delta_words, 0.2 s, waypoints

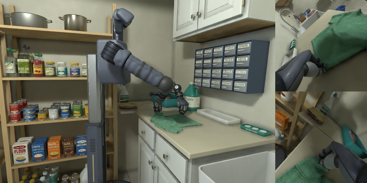R 158 341 1265, -1 100 4, -29 -4 96, 0, tips 15 42 125, 21 50 125, 4 52 127, -13 47 122, -28 49 110. L 366 353 1281, -2 100 4, -31 -4 95, 0, tips 14 -39 126, 22 -50 126, 4 -51 127, -12 -47 122, -28 -49 109. Base. Camera 1286, 0 13 99, 100 -1 0

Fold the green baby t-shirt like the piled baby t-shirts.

R right 3 up 14 near 10 tipnear 2 cw 1 tipright 1t501516494i499491497m501493497r500501500l500501500 L up 7 near 4 tipaway 2 tipleft 1 open 1t502480493i498509496m500506497r500500500l500499500 B500500500
